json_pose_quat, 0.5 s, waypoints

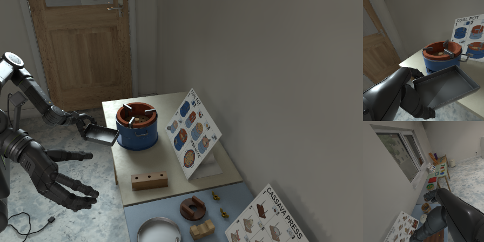R 298 -446 677, 89 -9 -46, -11 -99 -2, 96, tips 15 -12 123, 21 106 124, 4 106 125, -13 107 122, -28 104 102. L 382 359 159, 39 -17 -90, -61 -79 -11, 84, tips 14 2 124, 23 -97 125, 6 -97 125, -10 -43 56, -22 -41 51. Base. Camera 267 -957 1194, 34 72 -60, 92 -39 5
{"right": {"position": [0.298, -0.446, 0.677], "rotation": [0.021, 0.852, -0.051, 0.521], "gripper": 0.096, "thumb": [0.015, -0.012, 0.123], "index": [0.021, 0.106, 0.124], "middle": [0.004, 0.106, 0.125], "ring": [-0.013, 0.107, 0.122], "little": [-0.028, 0.104, 0.102]}, "left": {"position": [0.382, 0.359, 0.159], "rotation": [0.016, 0.920, -0.326, 0.218], "gripper": 0.084, "thumb": [0.014, 0.002, 0.124], "index": [0.023, -0.097, 0.125], "middle": [0.006, -0.097, 0.125], "ring": [-0.010, -0.043, 0.056], "little": [-0.022, -0.041, 0.051]}, "base": [0.000, 0.000, 0.000]}

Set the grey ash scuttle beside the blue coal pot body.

{"right": {"rotation": [0.021, 0.852, -0.051, 0.520]}, "left": {"position": [0.362, 0.434, 0.094], "rotation": [-0.043, 0.967, -0.113, 0.223], "gripper": 0.070, "thumb": [0.017, -0.036, 0.122], "index": [0.022, -0.075, 0.126], "middle": [0.006, -0.079, 0.124], "ring": [-0.011, -0.042, 0.057]}}
